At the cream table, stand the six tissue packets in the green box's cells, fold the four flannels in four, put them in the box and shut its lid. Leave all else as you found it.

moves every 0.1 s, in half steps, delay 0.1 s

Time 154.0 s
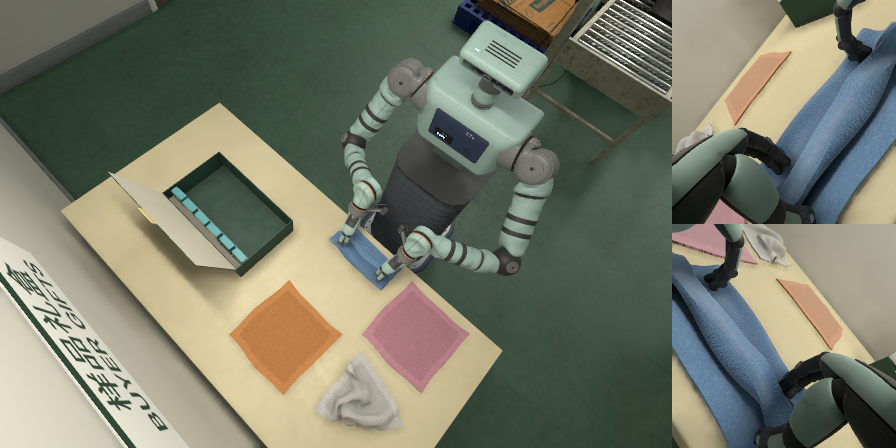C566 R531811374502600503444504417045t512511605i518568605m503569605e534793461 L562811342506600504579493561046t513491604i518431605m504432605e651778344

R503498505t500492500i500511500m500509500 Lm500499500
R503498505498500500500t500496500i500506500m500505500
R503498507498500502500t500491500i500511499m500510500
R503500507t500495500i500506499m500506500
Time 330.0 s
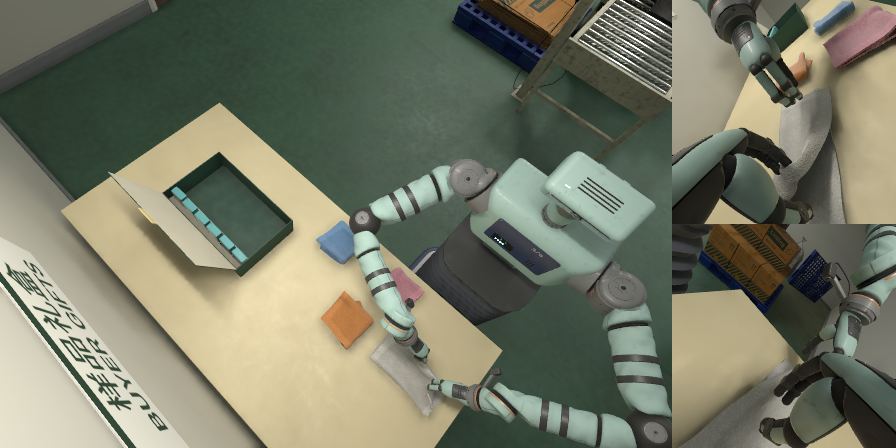C566 R576795278500600500576500436024t513521604i518558605m504559605e536751361 L598800252500600500598500479042t513487604i518435605m503431606e683720230

R493494507500502500500t499500500i500498500m500498500 L528504513500486500500m500503500
R493496505500502500500t500503500i500498500m500499500 L528506511500486500500
R493496503500502500500t501509498i500494499m500496499 L524508511500486500500t500499500i499499500m501502500
R491496502500502500500t500502500i500498500m500497500 L522510512500488500500m501502499
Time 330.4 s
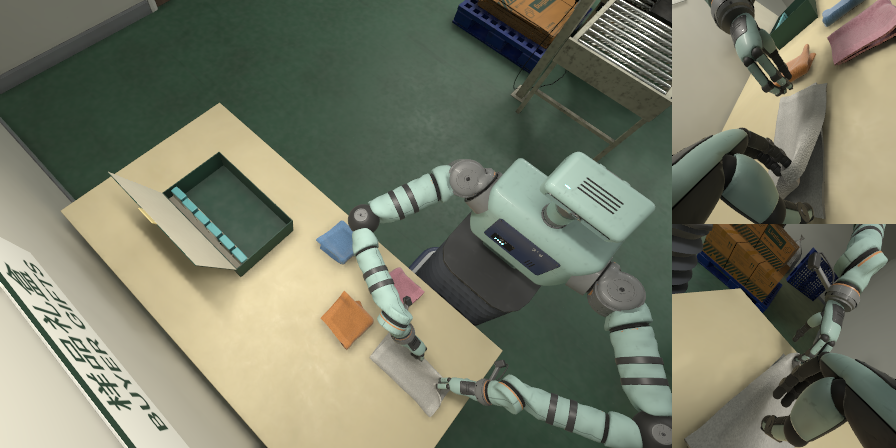C566 R574795279500600500575500434019t513524604i518555605m504556605e535750362 L604801254500600500600500491041t513488604i518435605m503433606e689723230

R491496502500502500500t500502500i500498500m500499500 L520512514500490500500
R492498500500502500500t499497501i500502501 L518510514500492500500
R494498501498502500500t500499500i500501500m499500500 L518512514500492500500m500502500
R496498501498502500500t500507498i500495499m500497499 L520512514498490500500
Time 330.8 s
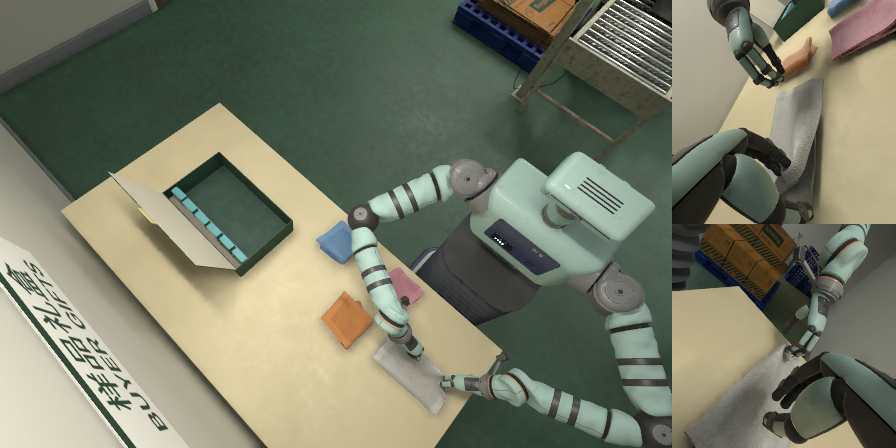C566 R572795279501600500574500433014t513527604i518553605m504554605e535750363 L609805257500600501600500499040t513487604i518435605m503434605e694729230

R496496501500502500500t500501500i500497500m500497500 L516508511498492500500m500503500
Rt500505499i500497499m500499500 L511506508500496500500i500498500
Rt500496502i500501501 L507502505500498500500
R500498502t500501500i500498500m500499500 Lm501502499
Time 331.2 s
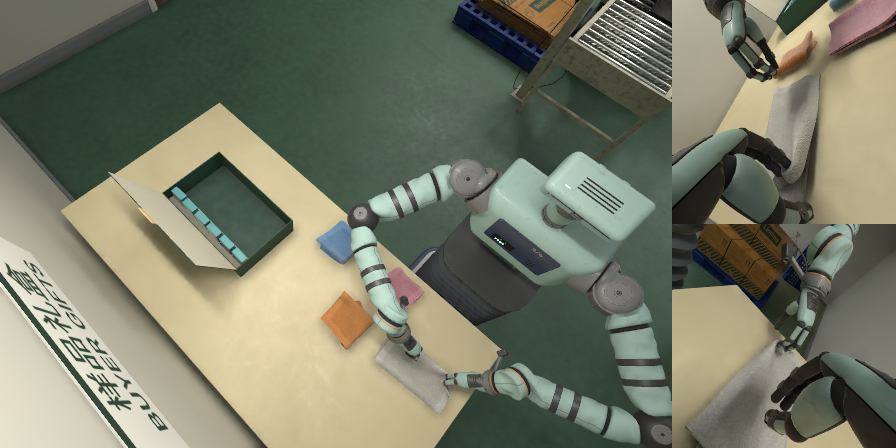C566 R571795279501600500574500432008t513530603i518550604m503552605e535750363 L611807258500600500600500503040t513487604i518435605m503435605e696731231

Rt501508497i500494498m500496499
Rt500499500i500501500m500499500
Ri500503501
R503500505t499493502i500506502m500503501 Lm501501500
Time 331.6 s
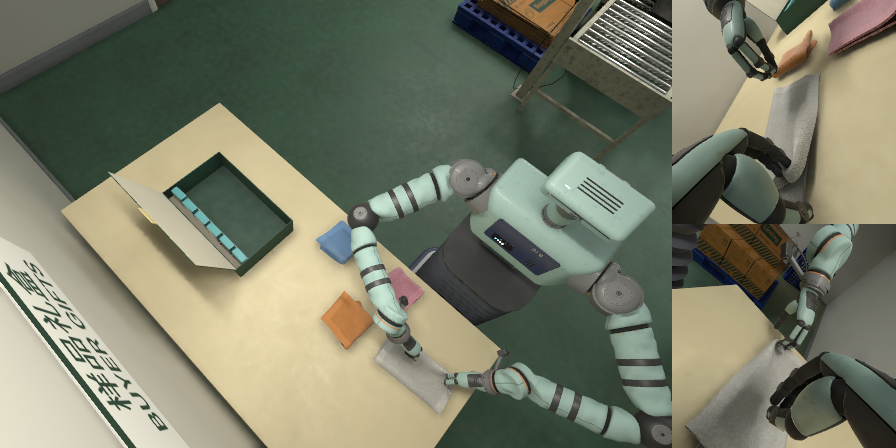C566 R571795279501600500574500432007t513531604i518549605m503550605e535750363 L612807258500600500600500503040t513487604i518434605m503435605e696731231

R506508511 Lm501500500
R508520522t500494500i500505500m500505500
R512532533m500504500
R514536535
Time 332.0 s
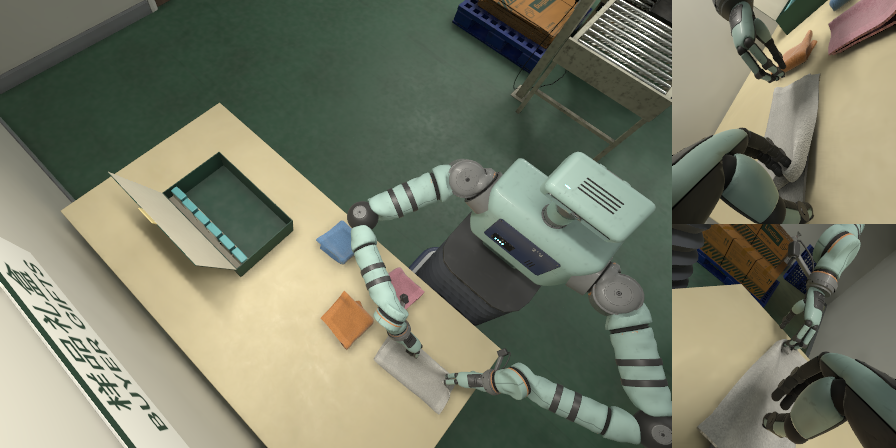C566 R573799283501600500574500432018t513524604i518554605m503555605e534753367 L612807258500600500600500503040t513487604i518434605m504435605e696731231

R514536533t500496500i500504500m500504500
R513534527 Li499500500
R507530516
R503524507
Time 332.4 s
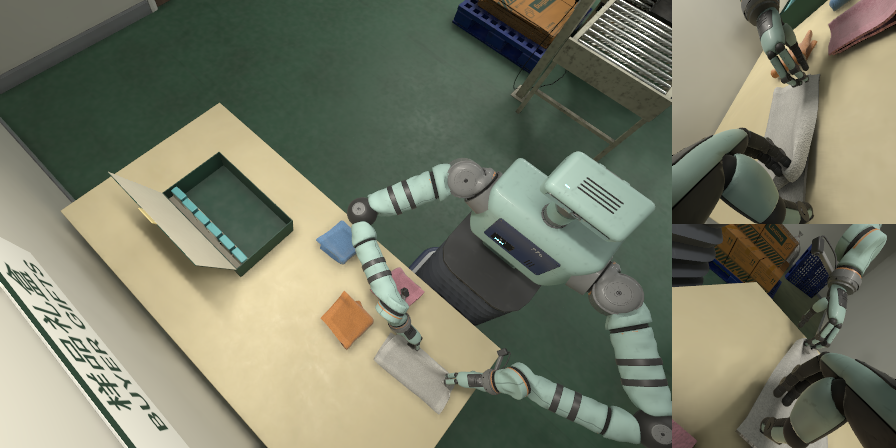C566 R575807288501600500574500432024t513521604i518558605m503558605e535757371 L612807258500600500600500503040t513487604i518434605m504435605e696731231

R501518504 Lm500500501
R502510502
hold
R502498502 Li499501500
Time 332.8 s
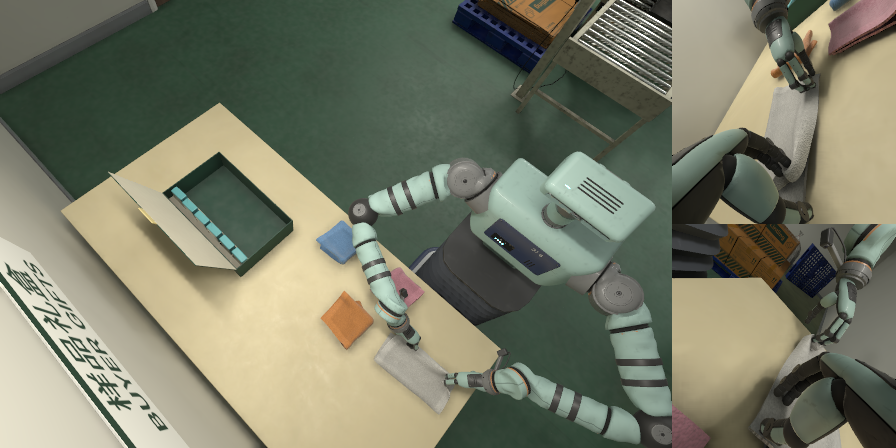C566 R575811288501600500574500432025t513521604i518558605m503559605e536759372 L612807258500600500600500503040t513487604i518433605m504435606e696731231

hold
Lm500500499
Lm500499499
R500500502
hold
R502500500
hold
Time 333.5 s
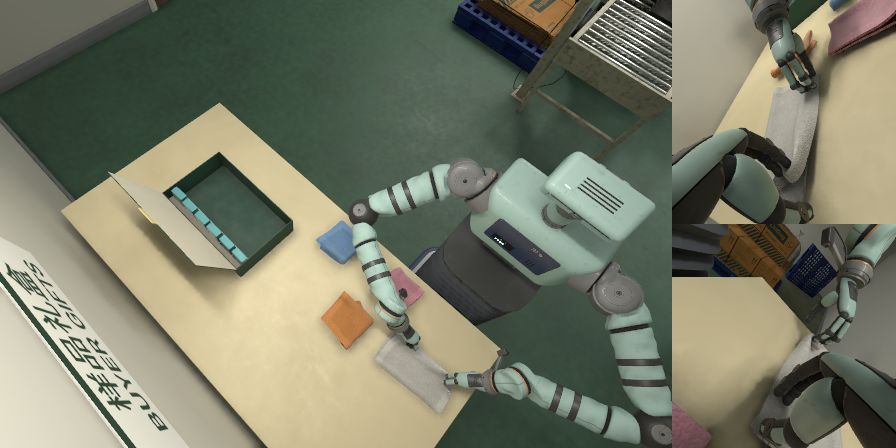C566 R575811288501600500574500432025t513521604i518558605m503559605e536759372 L612807258500600500600500503040t513487604i517434605m503435605e696731231

R502500502 Li500501499
Rt500501500i500499500
R502500502t501507499i500495499m500498500 Lm501499501
Rt501512497i500492498m500497499 Li500501500
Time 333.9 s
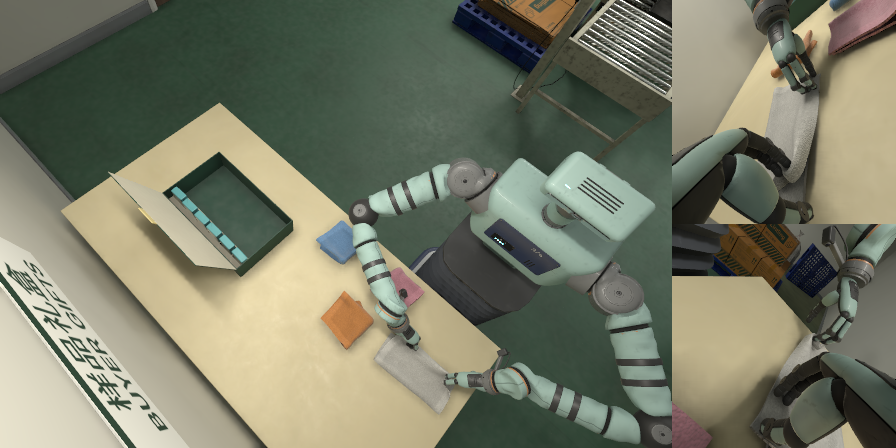C566 R575811288501600500574500432025t513521604i518558605m503559605e536760372 L612807258500600500600500503040t513487604i518434605m503435605e696731231

R500500502t501514496i500490497m500495499
R500502502t501509497i500494498
Rt500502500i500498500m500498500 Li499502500m500499500
Rt500497501i500502501
